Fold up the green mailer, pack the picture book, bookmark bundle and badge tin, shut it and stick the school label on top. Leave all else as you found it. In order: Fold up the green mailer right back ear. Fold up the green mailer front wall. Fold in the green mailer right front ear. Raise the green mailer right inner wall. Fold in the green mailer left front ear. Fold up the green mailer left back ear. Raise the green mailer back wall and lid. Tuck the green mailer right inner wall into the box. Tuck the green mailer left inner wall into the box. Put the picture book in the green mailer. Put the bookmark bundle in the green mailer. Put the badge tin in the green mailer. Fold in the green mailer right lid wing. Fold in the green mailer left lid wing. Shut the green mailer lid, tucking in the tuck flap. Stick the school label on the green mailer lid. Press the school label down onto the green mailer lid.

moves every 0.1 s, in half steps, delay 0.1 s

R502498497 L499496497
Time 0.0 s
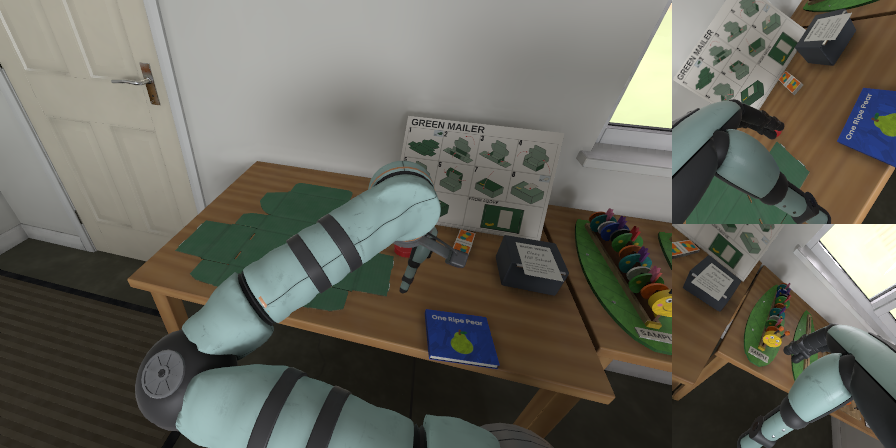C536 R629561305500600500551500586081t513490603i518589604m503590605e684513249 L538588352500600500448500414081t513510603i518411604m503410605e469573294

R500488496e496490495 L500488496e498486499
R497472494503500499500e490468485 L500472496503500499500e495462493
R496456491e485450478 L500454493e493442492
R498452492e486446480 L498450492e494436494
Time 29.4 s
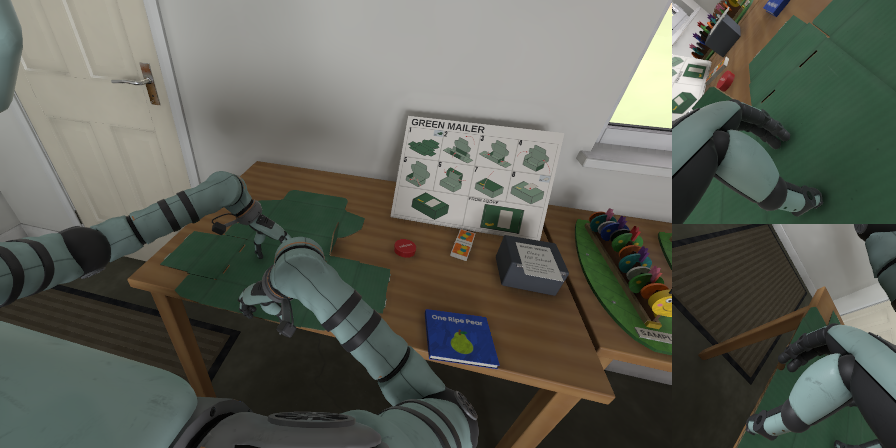C536 R472626355512598519405506531058t513504605i518574605m503575605e541613302 L467632407501600500400501507056t514495604i518427605m504427605e390595364

hold
hold
R502500501
hold
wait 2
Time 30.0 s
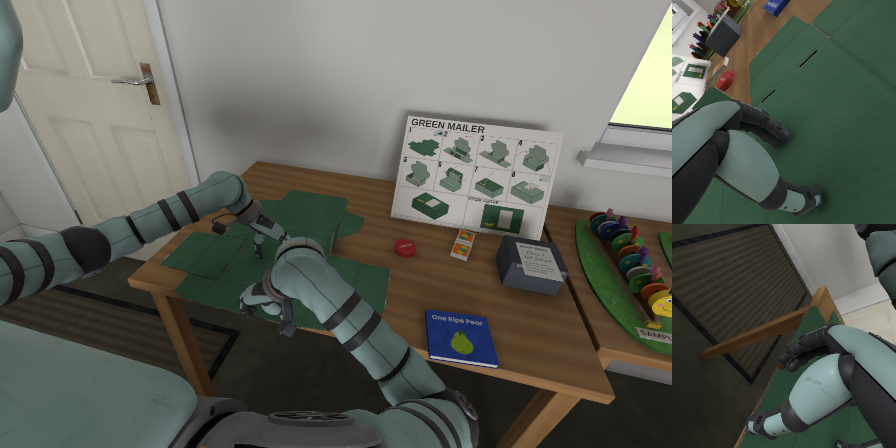C536 R472626355512598518405505531058t513504605i518574605m503575605e541613302 L467632407501600500400501507056t514495604i518427605m504427605e390595364

R501516498500496500500
R503534495499494502500
R503536495499494502500
R502532497
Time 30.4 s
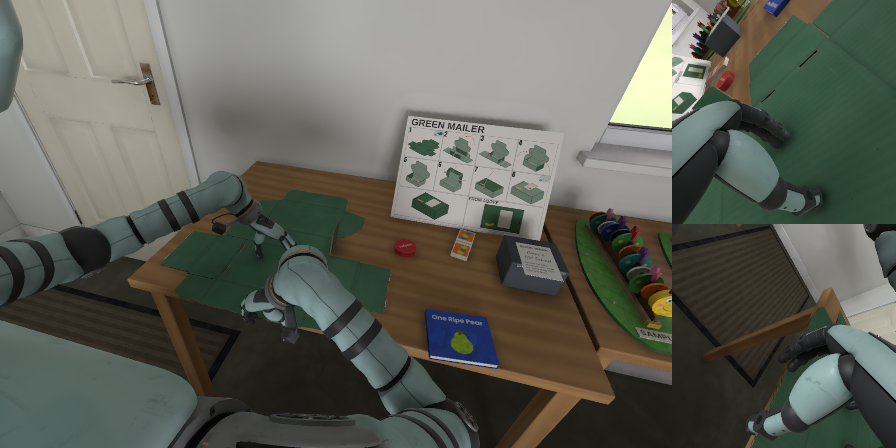C536 R473631354510598518404505528058t513504605i518574605m503575605e541615299 L467632407501600500400500507056t514495604i518427605m504427605e390595364

R500526500
R501520505
R504508514
R503496518
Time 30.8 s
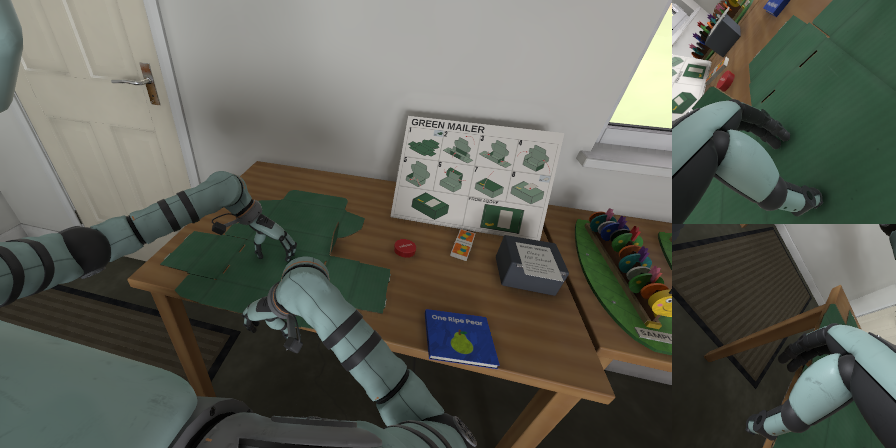C536 R473636355510598518404505527058t513504605i518574605m503575605e540617296 L467632407501600500400500507056t514495604i518427605m504427605e390595364

R504490514
R504488509497500501500e499496511
R503480511495500501500
R503474511495500501500
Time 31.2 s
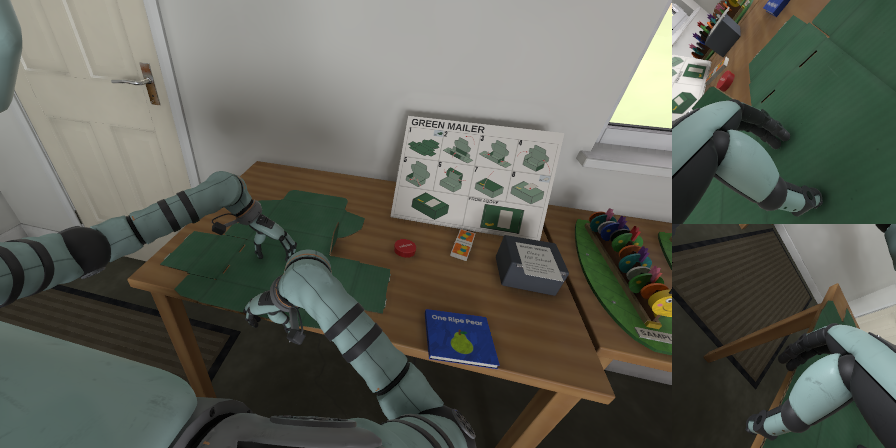C536 R474633357509598516404505526058t513504605i518574605m506575605e540615299 L467632407501600500400500507056t514495604i517427605m503427605e390595364

R504468514495502501500
R504464516492502502500
R506458522489504503500m496499500
R506456529488504505500m495499500
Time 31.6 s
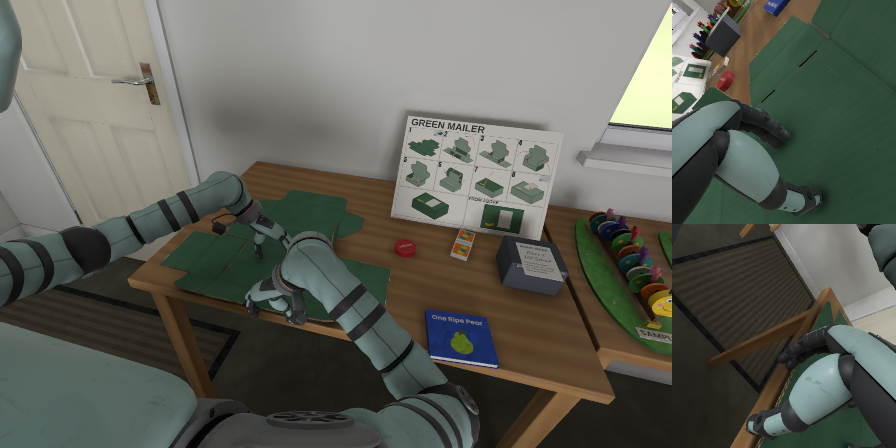C536 R474627359508599511403505525059t513504605i518574605m506575605e542611304 L467632407501600500400500507056t514495604i517427605m503427605e390595364

R509460537486502504500
R510462543486502504500e495468541
R512468548489504503500m496500500
R514474552492504502500m496500500
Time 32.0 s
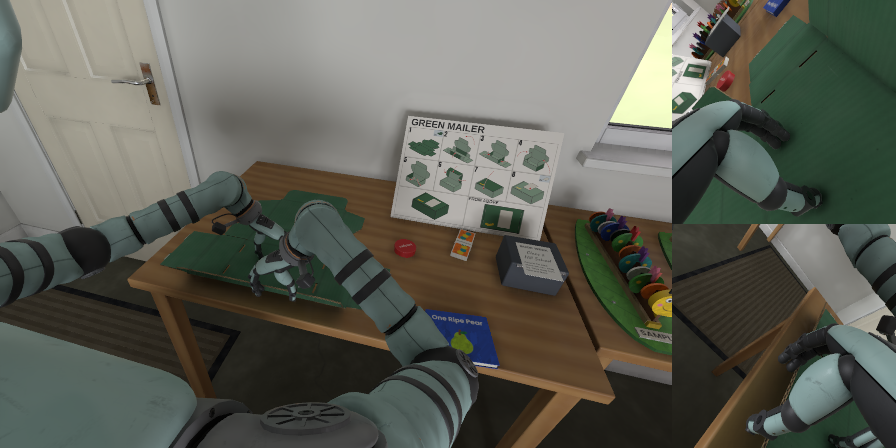C536 R476619366505600501403505525058t513504605i518574605m504574605e542603313 L467632407501600500400500507056t514495604i517427605m503427605e390595364

R515484555
R515494555
R514504552
R512514548m499500500
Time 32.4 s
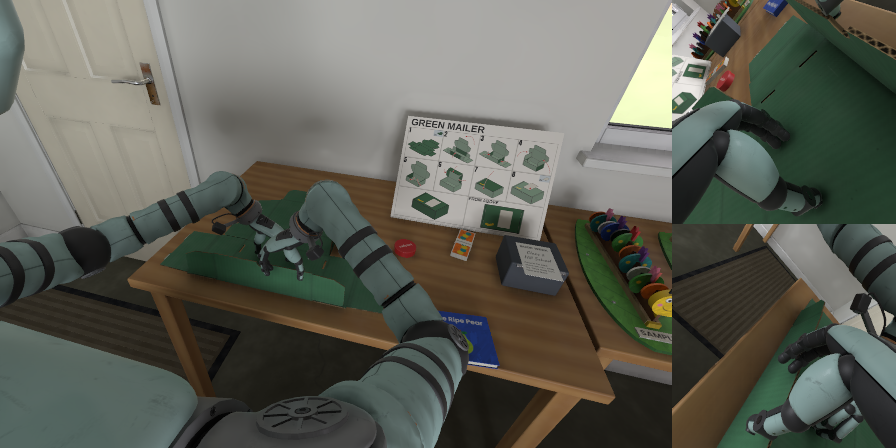C536 R479616377504600498404505526058t513504605i518574605m502574605e540598319 L467632407501600500400500507056t514495604i517427605m504427605e390596364

R512522544
R511528541
R508528534m500500501
R506524526
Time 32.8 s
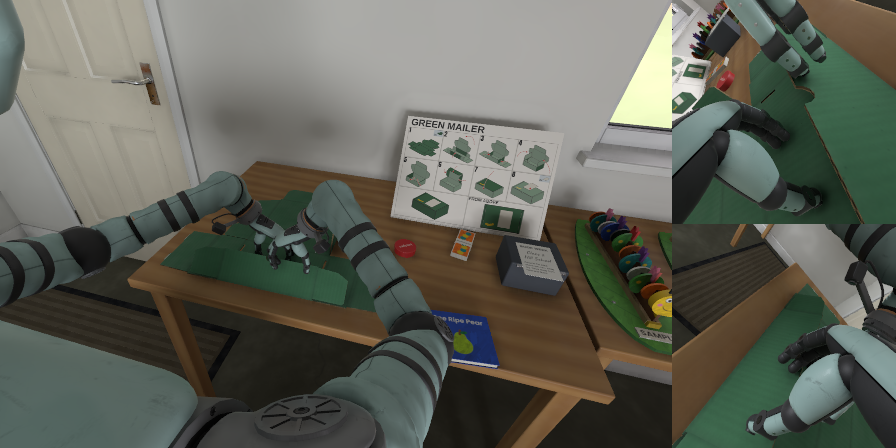C536 R481621386504600498404504526058t513504605i518574605m502574605e536598322 L467632407500600500400500507056t514495604i517427605m503427605e390596364

R506518517m499502501e486510501
R505512507
R499490486m496503502
R492466461m495504502
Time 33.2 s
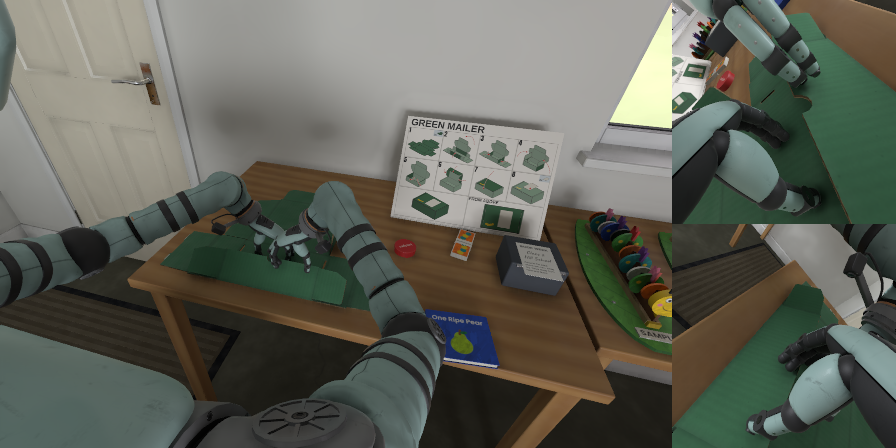C536 R481622387503600499403504526058t513504605i518574605m506573604e533599323 L467632407501600500400500506056t514495604i517427605m504426605e390596364

R484454436
R479456416
R475480403501500498500e532510463
R477504404503500499500e524524458
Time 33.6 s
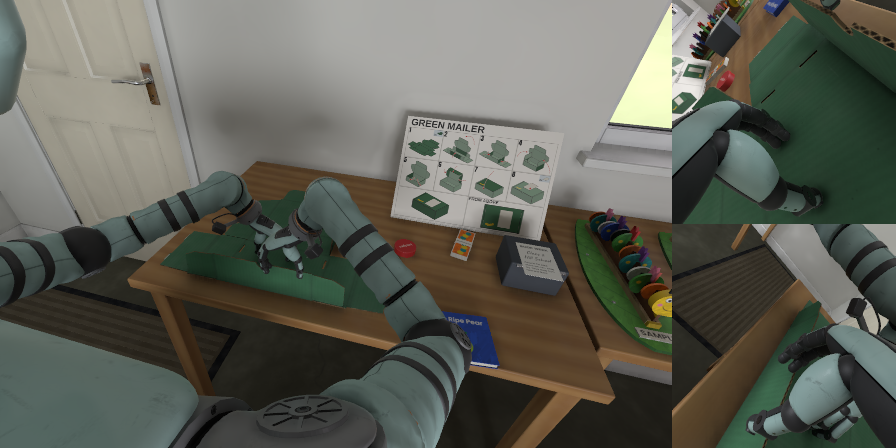C536 R478614372505600500404505527059t513504605i518574605m501576606e541597319 L467632407501600500400501507056t515496604i518428605m504426605e390596364

R485508438m502499500e514518471
R494502478
Rm502498499
hold
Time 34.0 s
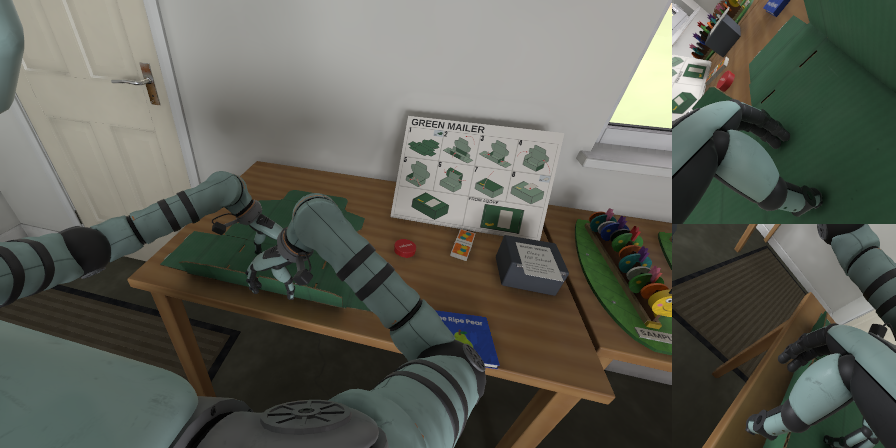C536 R475615361505600501404505527059t513504605i518574605m503576606e544601313 L467632407501600500400501507056t514495604i518428605m504426605e390595364

hold
hold
R537510491500502504500
R574522483502504508500
R591526478503504511500e541526415
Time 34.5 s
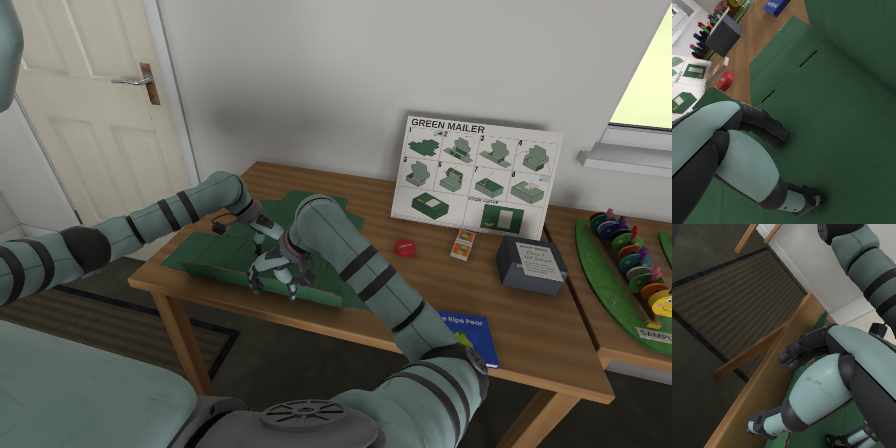C536 R478616361504600501404503528058t513504605i518574605m504574605e546601310 L467632407501600500400501507056t515495604i518427605m504426605e390595364

R591526478501504510500e533524418
R588526479501504510500
R586526482501504510500
R579524490500504509500
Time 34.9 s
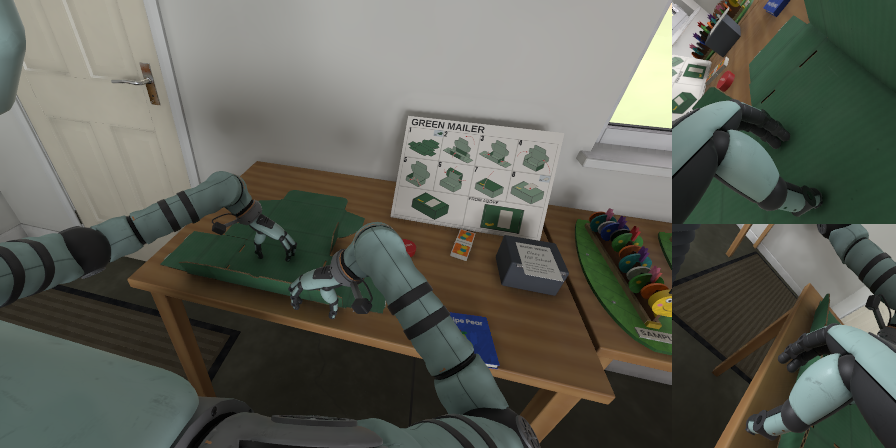C536 R498622356495600503405494530058t513504605i518574605m504574605e555606291 L467632407501600500400501507056t514496604i518428605m503426605e390596364

R566522501500504507500
R547518522501502505500e493508496
R530514540e487506523
R514508536500500500500e491502527
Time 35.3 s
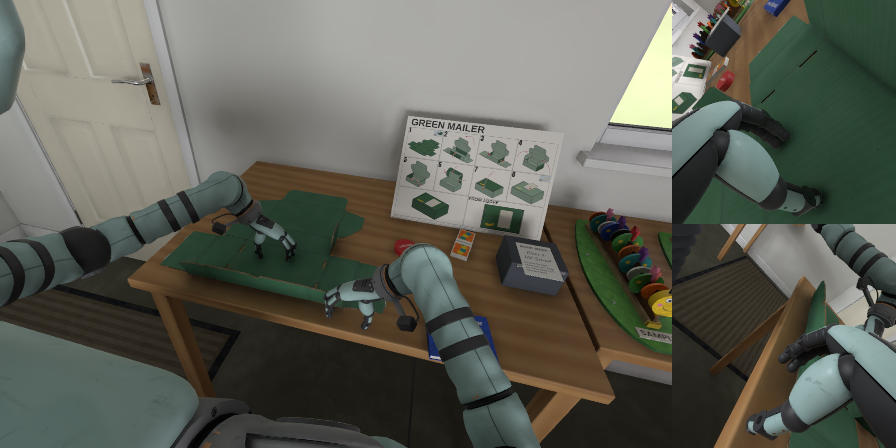C536 R513626356488599504406488533058t513504605i518574605m504574605e557607283 L468632407501600500400501507056t514496604i517428605m503426605e390595364

R506500526e494500522
R504498532499500502500
R506500545501500503500
R502502557502500504500
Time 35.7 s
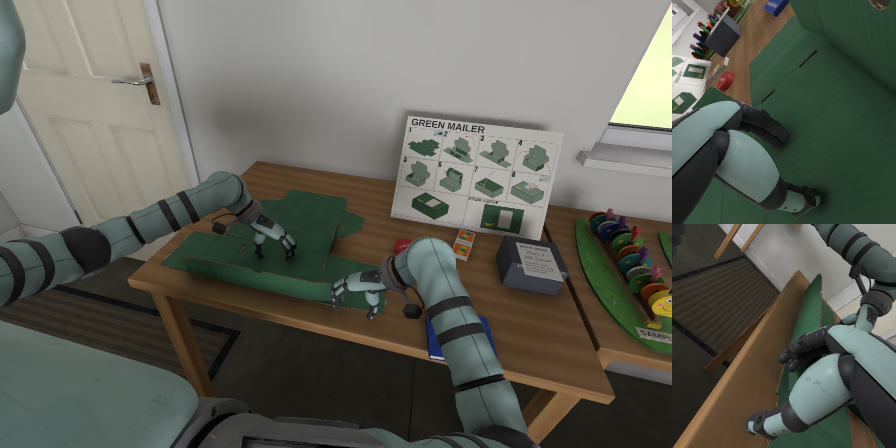C536 R515627364487599504406486532058t513504605i518574605m504574605e555607289 L468632407501600500400501507056t514496604i517428605m503426605e390596364

R494502563503500506500
R484502560502500508500
R475502555502498508500
R465500549503498506500m499501501
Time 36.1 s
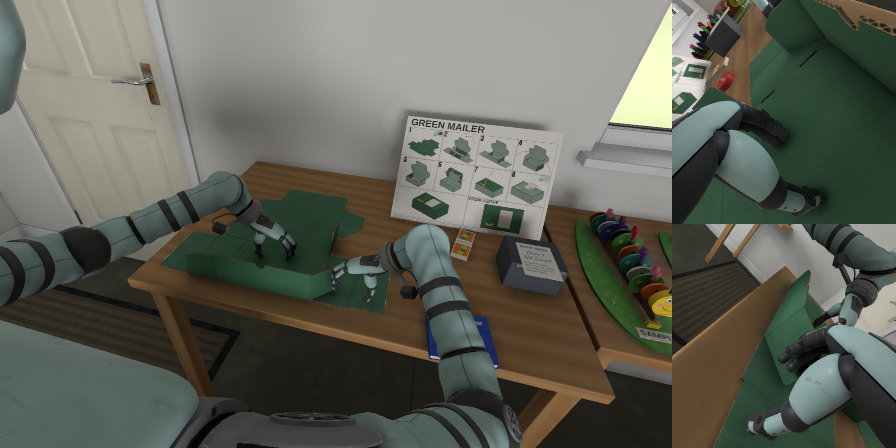C536 R514628376482598505407481531058t513504605i518574605m504574605e550606300 L468632407501600500400501507056t514496604i518428605m503426605e390596364

R458500541
R454502532
R454502524500500496500m499501500
R453504514498498492500
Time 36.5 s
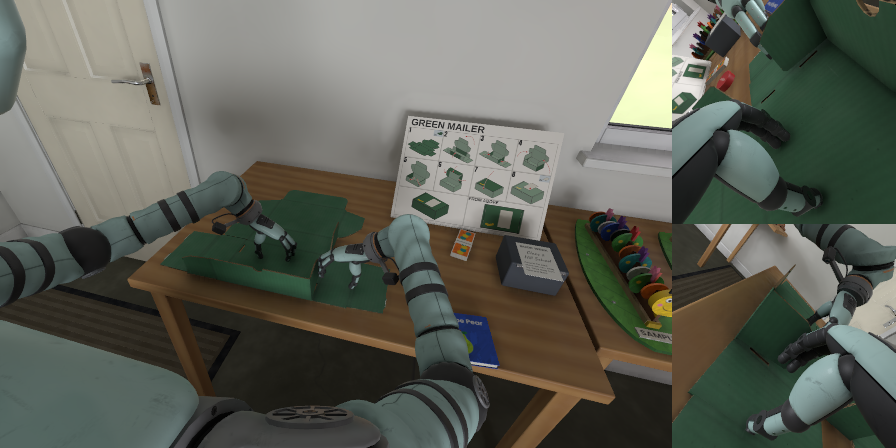C536 R505629385479598506407478530058t513504605i518574605m503575606e543606308 L468632407501600500400501507056t514496604i518428605m503426605e390596364

R451504504497498489500e476504518
R453506494496500486500m501500500
R457506487496500484500i500501500
R459506479494500483500
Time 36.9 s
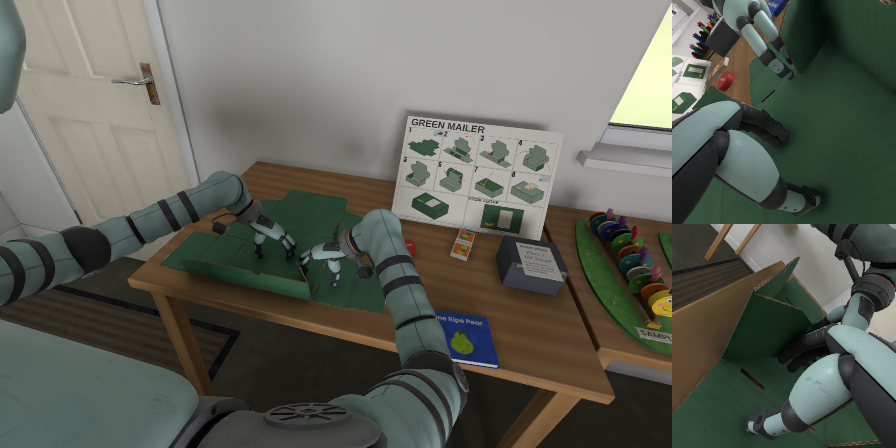C536 R494630386489599504405488530058t513504605i518574606m503575606e539607312 L468632407501600500400501507056t514496604i518428605m504426605e390595364

R464506475496500484500i500502500
R478504483496500491500
R498500496m500499499
R521496516501500505500i500501499
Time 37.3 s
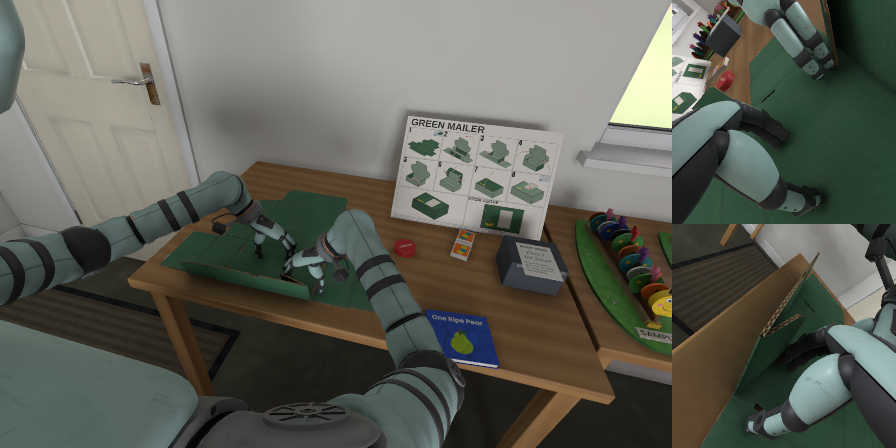C536 R488631381498600501405498530059t513504605i518574606m504575606e538607312 L467632407501600500400501507056t514495604i518427605m503426605e390595364

R538494531503500511500
R554490526505500515500
R561486514505500515500
R553484500503500511500
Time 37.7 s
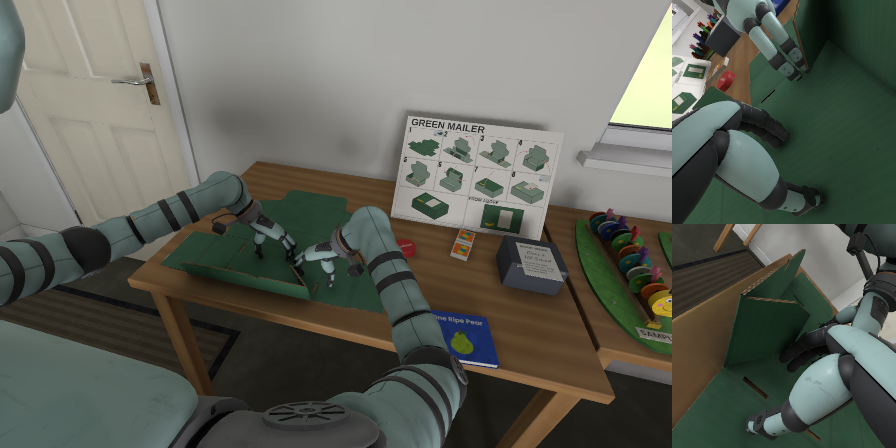C536 R496630386491600503405490530059t513504605i518575605m504574605e540605313 L467632407501600500400501507056t515495604i518427605m504426605e390595364

R542482492i500499501
R535482488500502500500
R533482487
R518490492
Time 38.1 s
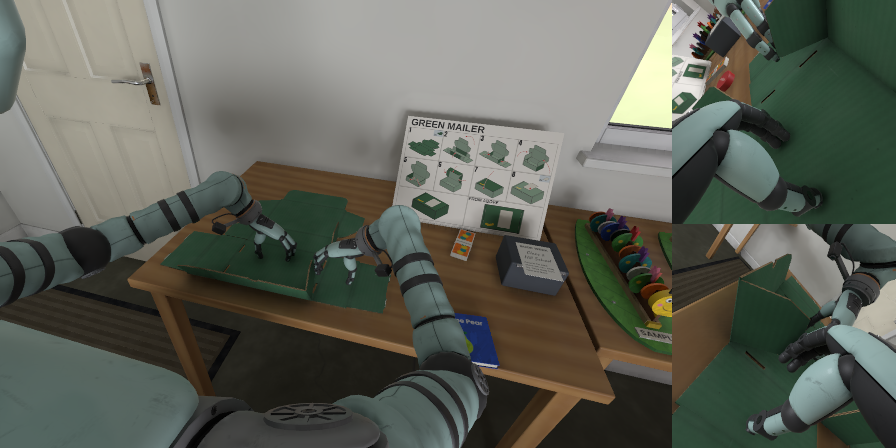C536 R507626385486599505406485531058t513504605i518575606m504574605e546603308 L467632407501600500400501507056t514496604i518428605m504426605e390596364

R505498499
hold
hold
R532494493499506497500i500501500m500501501e509500489
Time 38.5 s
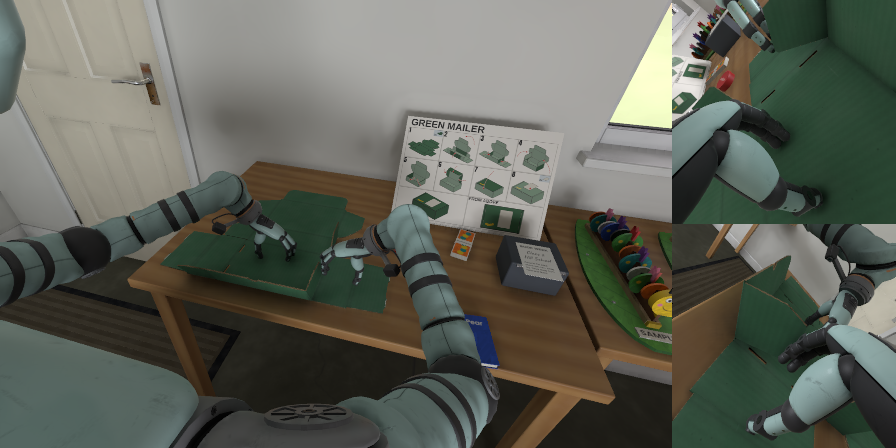C536 R508625384486599505406485531058t513504605i518574606m504574605e547603308 L468632407501600500400501507056t514496604i518428605m504426605e390595364

R561490486498516496500t500497500i500503500m500504501
R558492487496532495500m500503500
R543496493496546491500t500496500i500504500m500503500
R534498497494552490500t500497500i500504500m500503500
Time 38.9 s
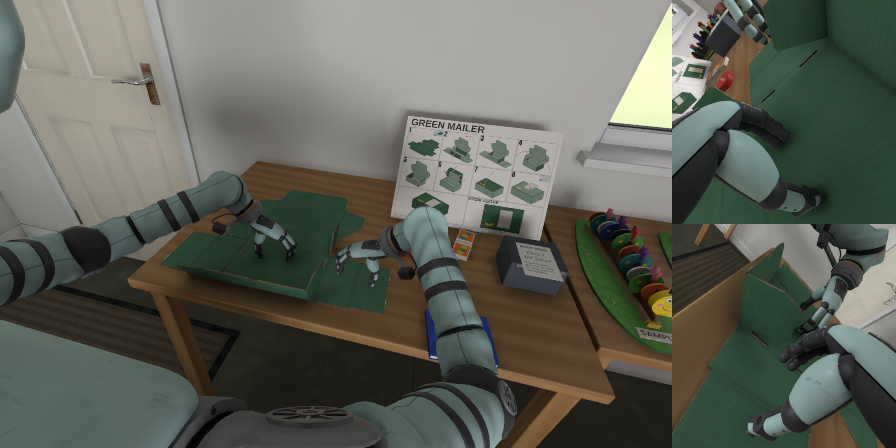C536 R519624381490599505413489547063t513501605i518577606m503577606e553603301 L468632407501600500400501507056t514496604i518428605m504426605e390595364

R532498497494552490500t500496500i500504500m500504500
R532498496494552490500t500496500i500503500m500504500
R532498496494552490500t500496500i500503500m500504500e514498476
R534496497494552490500t500497500i500503500m500504500e510498483
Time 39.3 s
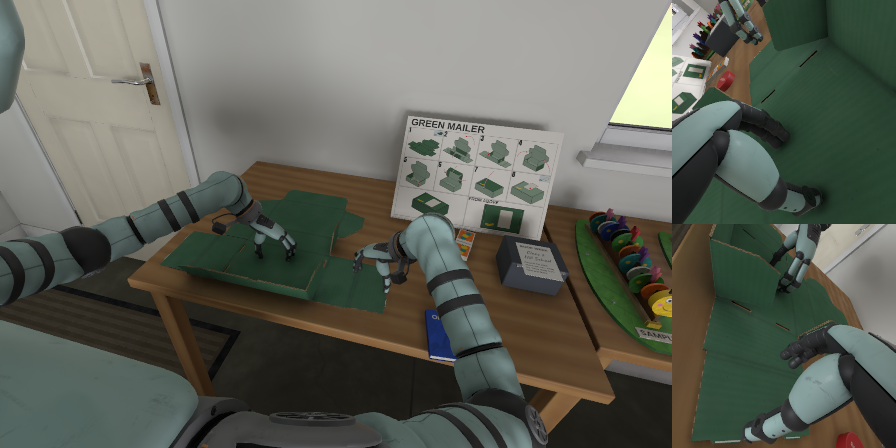C536 R526623380499600503434497575072t513497605i518581606m503581606e556602295 L468632407501600500400501507056t514496604i518428605m503426605e390595364

R534496497494552490500t500497499i500504499m500504499e510494487
R534498497495552488500t500497499i500503499m500504499e509492492
R534498497495552488500t500497499i500503499m500504500e508492498
R532498497494554490500t500496499i500504499m500504500e505492503
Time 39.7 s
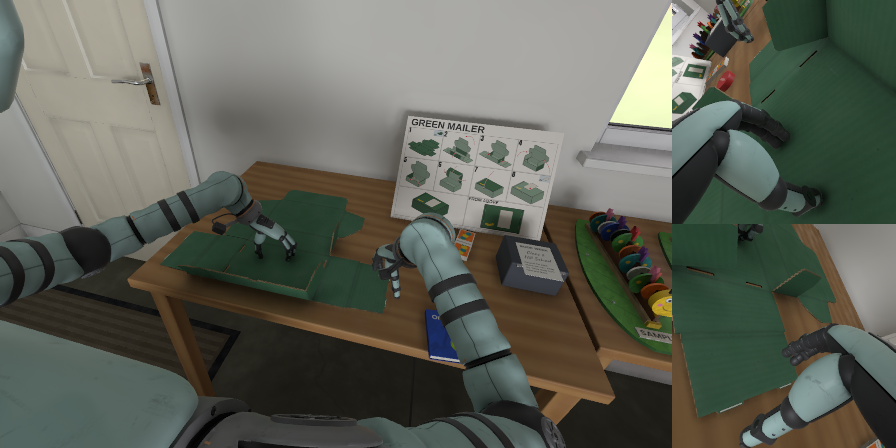C536 R534623379507600498469504595080t513493604i518586605m503586605e559601292 L468632407501600500400501507056t514496604i518428605m503426605e390595364

R531496499496550491500
R519496499497530494500
hold
hold
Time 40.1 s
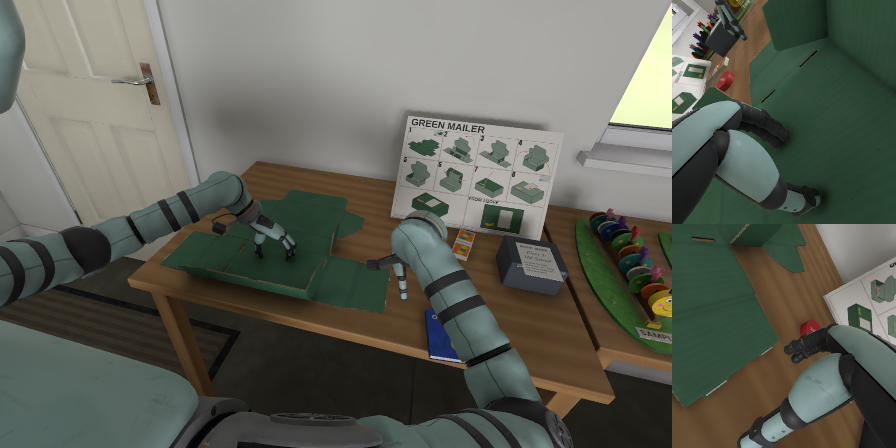C536 R541622378512599492502508600081t513490603i518590604m503589605e560599293 L468632407501600500400501507056t514496604i518428605m503426605e390595364

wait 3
R497500501
hold
R497500501
hold
hold
R500520500
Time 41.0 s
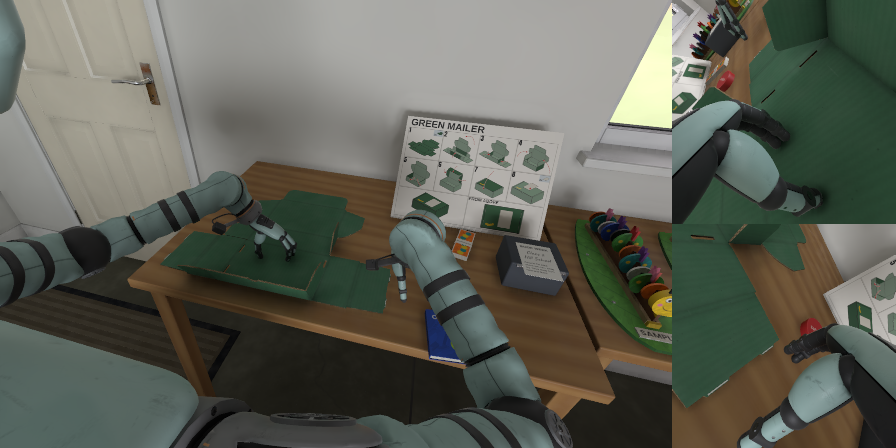C536 R540623378512599492502508600081t513489603i518590604m503590605e559599293 L468632407501600500400501507056t514496604i518428605m504426605e390595364

R500538500
R499538502
R499532502
R499524502
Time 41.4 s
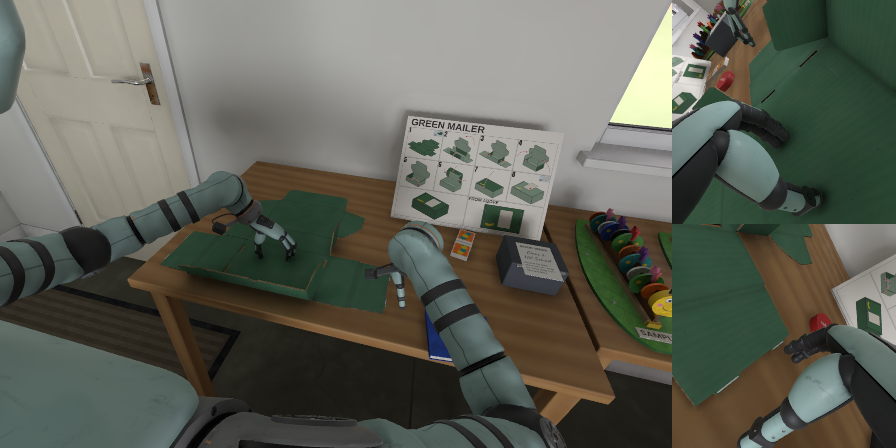C536 R540630378512599491502508600081t513489603i518590604m503590605e558602291 L468632407501600500400501507056t514496604i518428605m504426605e390595364

R499514502
R495506501
R492504502
R491504504
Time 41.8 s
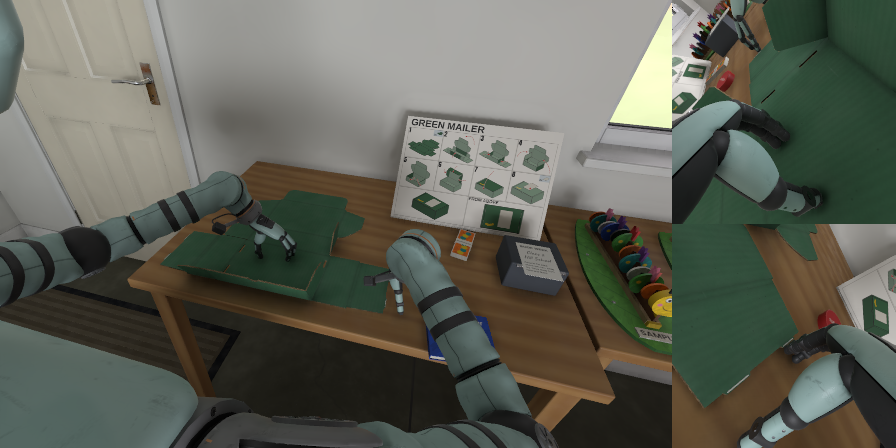C536 R540632378512599492502508600081t513489603i518590604m503590605e557603290 L468632407501600500400501507056t514496604i517428605m503426605e390595364

R489502503
R489500503498500503500m502500501
R491494504499500506500
R492486502499500513500i503501500
